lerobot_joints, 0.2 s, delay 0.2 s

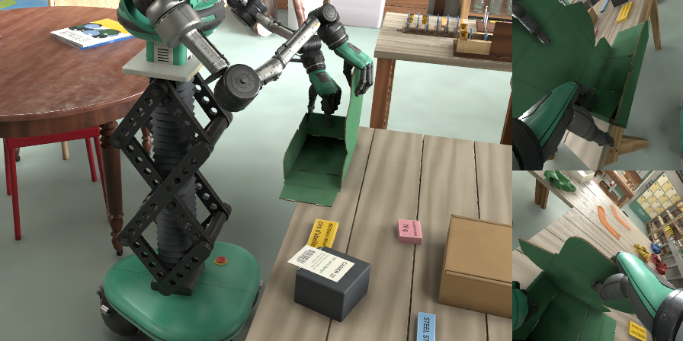R joints 46 16 -53 103 14 -96 55, 495 -6 1012, 0 -2 -100, 100 -3 0, 0, tips 16 42 123, 22 54 125, 5 54 125, -12 54 121, -26 53 109. L joints 17 47 -44 115 43 -50 0, 395 100 870, 4 -3 -100, -67 74 -5, 62, tips 15 8 124, 15 -94 127, 6 -43 74, -10 -40 66, -21 -39 60. Torso joints 358. Base. Camera 608 -1784 1710, -18 86 -48, 97 23 3
{"right_j1.pos": 46.0, "right_j2.pos": 15.6, "right_j3.pos": -53.1, "right_j4.pos": 103.1, "right_j5.pos": 14.0, "right_j6.pos": -96.4, "right_j7.pos": 55.1, "right_grip.pos": 0, "right_thumb_x.pos": 16.3, "right_thumb_y.pos": 42.4, "right_thumb_z.pos": 123.3, "right_index_x.pos": 22.1, "right_index_y.pos": 54.1, "right_index_z.pos": 124.9, "right_middle_x.pos": 5.3, "right_middle_y.pos": 54.4, "right_middle_z.pos": 125.0, "right_ring_x.pos": -11.7, "right_ring_y.pos": 54.2, "right_ring_z.pos": 120.7, "right_little_x.pos": -26.3, "right_little_y.pos": 53.3, "right_little_z.pos": 108.9, "left_j1.pos": 16.5, "left_j2.pos": 47.3, "left_j3.pos": -44.0, "left_j4.pos": 115.3, "left_j5.pos": 43.1, "left_j6.pos": -50.4, "left_j7.pos": 0.2, "left_grip.pos": 64, "left_thumb_x.pos": 15.0, "left_thumb_y.pos": 7.8, "left_thumb_z.pos": 124.1, "left_index_x.pos": 15.2, "left_index_y.pos": -94.4, "left_index_z.pos": 126.8, "left_middle_x.pos": 6.3, "left_middle_y.pos": -43.3, "left_middle_z.pos": 74.1, "left_ring_x.pos": -9.7, "left_ring_y.pos": -40.1, "left_ring_z.pos": 66.2, "left_little_x.pos": -21.0, "left_little_y.pos": -38.8, "left_little_z.pos": 59.5, "t1.pos": 358.2, "forward.pos": 0.0, "left.pos": 0.0, "turn_left.pos": 0.0}

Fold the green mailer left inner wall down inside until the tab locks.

{"right_j1.pos": 45.5, "right_j2.pos": 15.7, "right_j3.pos": -53.0, "right_j4.pos": 102.7, "right_j5.pos": 14.1, "right_j6.pos": -95.8, "right_j7.pos": 55.5, "right_grip.pos": 0, "right_thumb_x.pos": 20.7, "right_thumb_y.pos": 78.6, "right_thumb_z.pos": 102.2, "right_index_x.pos": 19.2, "right_index_y.pos": 34.1, "right_index_z.pos": 114.9, "right_middle_x.pos": 5.0, "right_middle_y.pos": 42.9, "right_middle_z.pos": 118.8, "right_ring_x.pos": -11.3, "right_ring_y.pos": 48.5, "right_ring_z.pos": 118.1, "right_little_x.pos": -25.8, "right_little_y.pos": 51.3, "right_little_z.pos": 108.0, "left_j1.pos": 22.3, "left_j2.pos": 47.2, "left_j3.pos": -46.9, "left_j4.pos": 109.5, "left_j5.pos": 55.9, "left_j6.pos": -50.9, "left_j7.pos": -15.3, "left_grip.pos": 57, "left_thumb_x.pos": 15.0, "left_thumb_y.pos": 1.4, "left_thumb_z.pos": 124.4, "left_index_x.pos": 14.8, "left_index_y.pos": -92.9, "left_index_z.pos": 125.8, "left_middle_x.pos": 6.3, "left_middle_y.pos": -43.2, "left_middle_z.pos": 74.4, "left_ring_x.pos": -9.7, "left_ring_y.pos": -40.1, "left_ring_z.pos": 66.5, "left_little_x.pos": -20.8, "left_little_y.pos": -38.8, "left_little_z.pos": 59.4, "t1.pos": 357.9, "forward.pos": 0.1, "left.pos": 0.0, "turn_left.pos": 0.0}
